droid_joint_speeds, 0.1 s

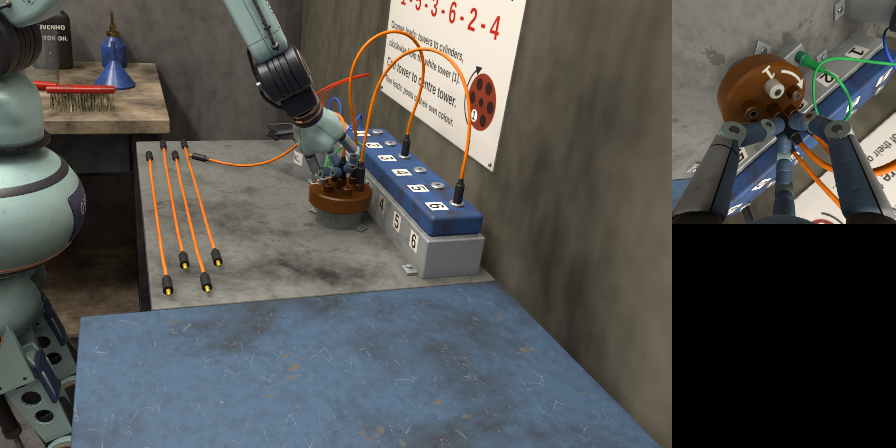R joints 20 36 109 84 29 -123, 581 -86 114, 55 30 -78, 69 36 62, 9, tips 0 -8 143, 13 7 145, -13 7 145. Torso joints 322. Base. Camera 192 -1217 552, 30 86 -42, 95 -29 8

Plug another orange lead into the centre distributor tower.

[0.00, 0.00, 0.00, 0.00, 0.00, 0.00, 1.00, 0.000, -0.015, 0.009, 0.060, 0.029, 0.049, -0.049, 0.018, 0.048, 0.000, 0.000, 0.000, 0.00]
